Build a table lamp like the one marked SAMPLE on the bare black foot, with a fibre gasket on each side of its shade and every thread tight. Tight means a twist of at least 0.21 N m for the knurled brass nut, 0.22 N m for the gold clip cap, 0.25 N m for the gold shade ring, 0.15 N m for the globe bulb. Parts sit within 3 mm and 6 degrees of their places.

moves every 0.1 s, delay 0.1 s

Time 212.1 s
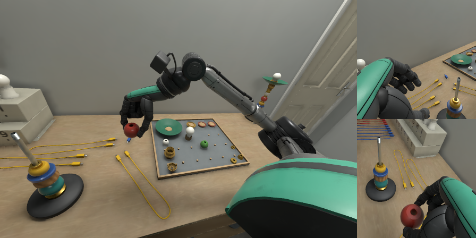C533 R472556317482593467412501548022t516520624i515570626m506545563r489543556l478542551e581548318 L382535279557579521500526403039t515480624i521426625m504426625r488425622l473423609e389554189 E459524

R448489482500511501500
R448490482500511500500
R448491483500511500500
R447491483499511501500
R448491483499511501500
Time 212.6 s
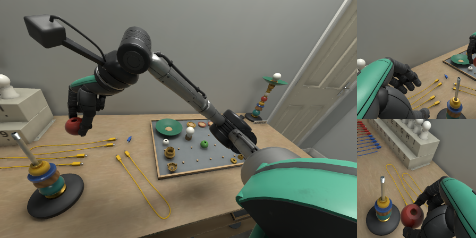C533 R444551309475592470424500565022t516520624i515570626m506545563r489543556l478542551e546554328 L382536279557579521500526403039t515480624i521426625m504426625r488425622l473423609e389554189 E459524

R450491483499510501500
R457492486500508501500
R467495489500507501500
R482498494e483492496
hold
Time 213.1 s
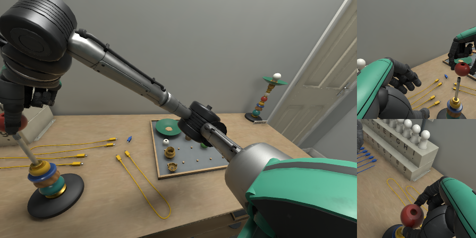C533 R421546301469591473435500576022t516520624i515570626m506545563r489543556l478542551e519548324 L382536279557579522500526403039t515480624i521426625m504426625r488425622l473423609e389554189 E459524

hold
hold
R500500500
hold
R500501500
R500503500
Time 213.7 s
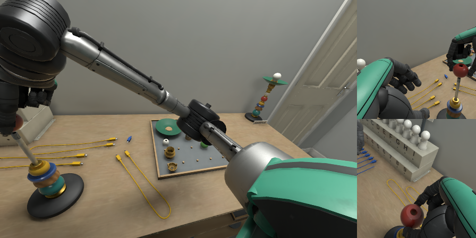C533 R421547302469591473435500576022t516520624i515570626m506545563r489543556l478542551e519547324 L382535279557579522500526403039t515480624i521426625m504426625r488425622l472423609e389554189 E459524

R500505500
R500505500
R500505500t500514497i502485496
R501505500
R501505500
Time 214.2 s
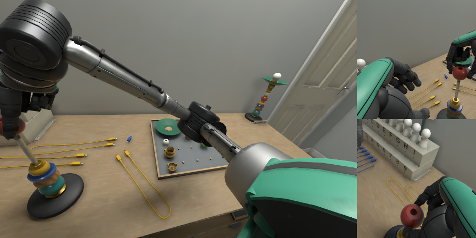C533 R421550302469591473435500576022t516520624i515570626m506545563r489543556l478542551e520549324 L382535279557579522500526403039t515480624i521426625m504426625r488425622l472423609e389554189 E459524

R500505500
R500506500
R501506500
R501505500
R501504500
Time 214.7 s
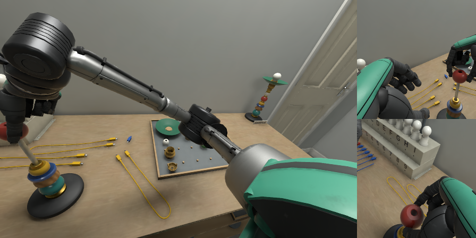C533 R421552302469591473435500576022t516520624i516570625m506545563r489543556l478542551e520550324 L382535279557579522500526403039t515480624i521426625m504426625r488425622l472423609e389554189 E459524

hold
hold
hold
R500514501
R500529501
R500538501
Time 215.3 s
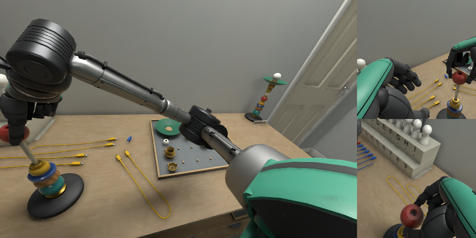C533 R421558302469591474435500576022t516520624i516570625m506545563r489543556l478542551e522554324 L382535279557579522500526403039t515480624i521426625m504426625r488425622l473423609e389554190 E459524

R500538500
R500532500500501500500e510513499
R501522500
R501510500
hold
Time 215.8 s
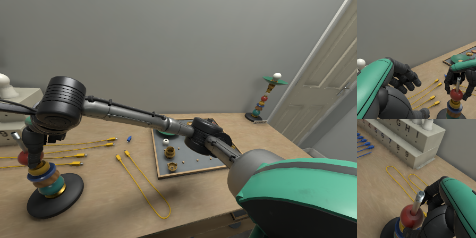C533 R421574302469591474436500576023t516519624i516569625m506545563r489543556l478542551e527561323 L382535279557579522500526403039t515480624i521426625m504426625r488425622l473423609e389554189 E459524

hold
R500500501i501487497
Rt500510499i500494499
Rt500498502i500507502m500500503r500500501
Rt500483502i500525501m500499507r500499504l501499502
Rt500475500i500531499m500498508r500498507l501498505
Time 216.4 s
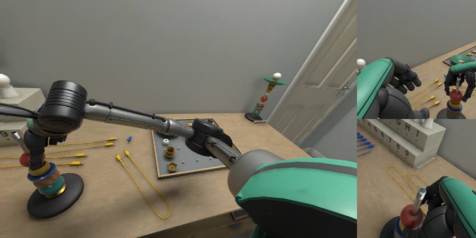C533 R421574302469591474436500576032t515515626i515579627m506544566r490542557l478542551e527561323 L382535279557579522500526403039t515480624i521426625m504426625r488425622l473423609e389554189 E459524

Rt500475497m500499508r500498508l500499505
Rt499483497i500513497m500500505l500499503
Ri500506498l500500502
Rt500496499r500500502l500500502
hold
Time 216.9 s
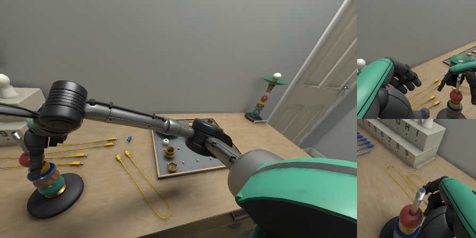C533 R421574302469591474436500576071t515488623i515605624m506543574r490540565l478540557e527561323 L382535279557579522500526403039t515480624i521426625m504426625r488425622l473423609e389554189 E459524

R502499500t500508502i500493502l501499503
R511496508t500514502i500487502l501499502
R523494518t500515500i500483497
R536496524t500511495i500488494
R545500524499499499500t500509490i500490487
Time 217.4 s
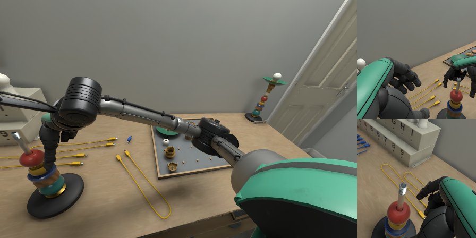C533 R428572307469591474436500576048t515502624i515588624m506543574r490540566l479539560e532560325 L382535279557579522500526403039t515480624i521426625m504426625r488425622l473423609e389554189 E459524

R549504522499499498500t501511484i501489486e555493502
R550508519499499497500t501510486i501490489e557490499
R550510517499499497500t501512491i501491495e558489494
R550511517498499497500t499502499i500501500e558486489
R550510518498499497500t500502500i500498500e558478484
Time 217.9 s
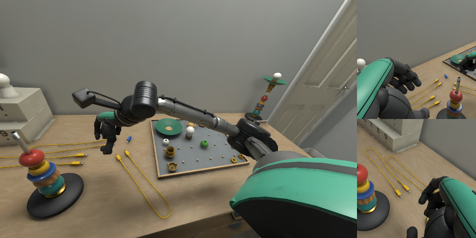C534 R454576317473592472435503576024t517519607i516573608m506543574r490540566l479539560e561557325 L382535279557579522500526403039t515480624i521426625m504426625r488425622l472423609e389554189 E459524

R551511518499499497500t500503500i500498500
R551511518499499497500t500501499i500497499
R550511517498499497500t500504498i501495498m500500498r500500498l500500498
R549510517498499497500t500502500i500499500m500500501r501500500l501500500
R550510518499499497500t500501499i500498499m500501500
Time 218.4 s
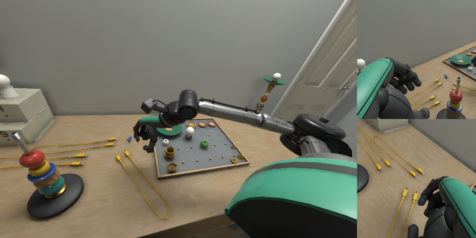C533 R481582327477593470434508575020t516522606i517570607m506543573r490540565l479539559e591541313 L382536279557579522500526403039t515480624i521426625m504426625r488425622l473423609e389554189 E459524

R550510518499499497500t501500500i500502500m500500501r500500501l500500501e527460466
R550511518499500497500i500501500e519466468
R550511518498500497500e516473470
R550511518498499497500
R549510518499498498500
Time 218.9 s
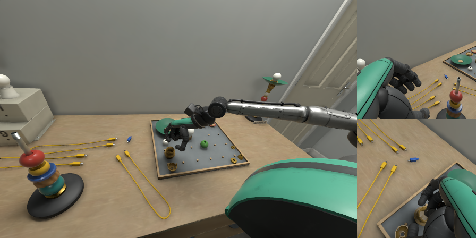C533 R511588338483593467434514574020t517522606i517571607m506543574r490540566l478539559e606518293 L382535279557579522500526403039t515480624i521426625m504426625r488425622l472423609e389554189 E459524

R550510518499499497500
R550510518499499497500
R550510518499499497500
R550510518499499497500
R550510518499499497500
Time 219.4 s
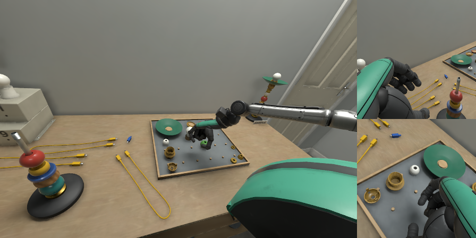C533 R539593347488593466434518573020t517522606i517571607m506543574r490540566l478539559e609516285 L382535279557579522500526403039t515480624i521426625m504426625r488425622l473423609e389554189 E459524

R550510519499499497500
R550511519499499497500
R549511518499499497500
R549510518
R550510519500499498500
